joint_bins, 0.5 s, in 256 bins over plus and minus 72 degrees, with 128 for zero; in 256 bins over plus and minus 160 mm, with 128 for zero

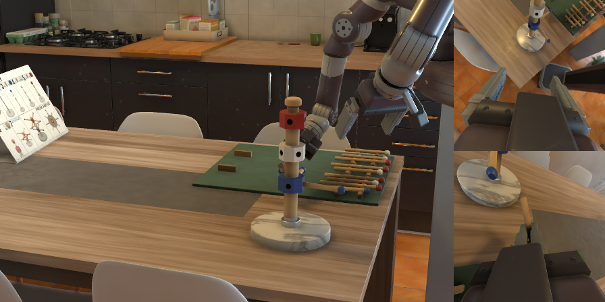R joints 56 62 60 49 -94 -60 -28, 411 -361 852, 72 47 -51, 69 -48 54, 11. L joints 19 20 38 84 -135 -58 44, 453 179 1099, 5 -62 -79, -100 -8 0, 94. Torso joints 844. Base. Camera 1072 1366 1445, -26 -92 -29, -96 27 -1

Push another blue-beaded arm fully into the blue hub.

100 151 109 98 116 112 116 0 128 129 126 130 128 128 128 255 127 128 128 128
